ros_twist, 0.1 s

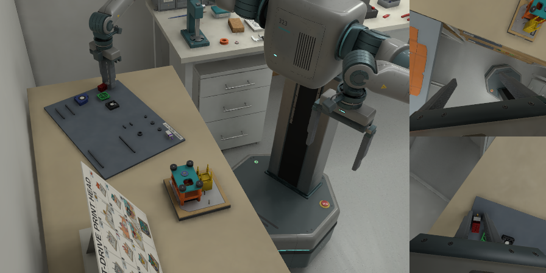R 480 -597 26, -1 0 -100, -4 100 0, 32. L 454 346 251, 0 0 -100, 0 -100 0, 128. Base. Camera 1342 647 1043, -58 -49 -66, -67 74 4

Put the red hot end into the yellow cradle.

right_twist: {linear: {x: -0.002, y: -0.002, z: -0.003}, angular: {x: -0.02, y: -0.06, z: 0.00}}
right_gripper: {position: 0.000}
left_twist: {linear: {x: 0.000, y: 0.000, z: 0.000}, angular: {x: 0.00, y: 0.00, z: 0.00}}
left_gripper: {position: 0.128}
cmd_vel: {linear: {x: 0.000, y: 0.000}, angular: {z: 0.00}}
